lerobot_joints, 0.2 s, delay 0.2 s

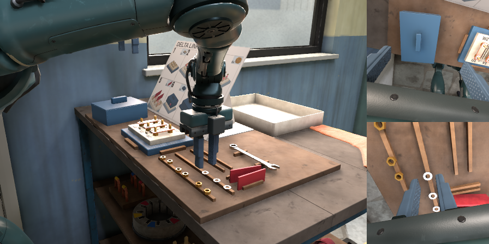R joints 107 38 -124 101 -81 65 -34, 464 -193 55, 0 -1 -100, 100 0 0, 26. L joints 108 52 -88 83 -81 107 -147, 499 321 266, 0 0 -100, 0 -100 0, 110. Torso joints 387. Base. Camera 79 -711 355, 50 81 -31, 85 -53 0
{"right_j1.pos": 107.2, "right_j2.pos": 38.4, "right_j3.pos": -124.1, "right_j4.pos": 101.0, "right_j5.pos": -80.5, "right_j6.pos": 65.4, "right_j7.pos": -33.5, "right_grip.pos": 23, "left_j1.pos": 107.6, "left_j2.pos": 51.8, "left_j3.pos": -88.3, "left_j4.pos": 83.4, "left_j5.pos": -80.7, "left_j6.pos": 106.6, "left_j7.pos": -146.9, "left_grip.pos": 100, "t1.pos": 386.7, "forward.pos": 0.0, "left.pos": 0.0, "turn_left.pos": 0.0}

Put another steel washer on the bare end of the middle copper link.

{"right_j1.pos": 106.5, "right_j2.pos": 38.2, "right_j3.pos": -124.2, "right_j4.pos": 100.6, "right_j5.pos": -80.8, "right_j6.pos": 64.8, "right_j7.pos": -33.2, "right_grip.pos": 23, "left_j1.pos": 107.6, "left_j2.pos": 51.8, "left_j3.pos": -88.3, "left_j4.pos": 83.4, "left_j5.pos": -80.7, "left_j6.pos": 106.6, "left_j7.pos": -146.9, "left_grip.pos": 100, "t1.pos": 386.7, "forward.pos": -0.1, "left.pos": -0.2, "turn_left.pos": 0.0}
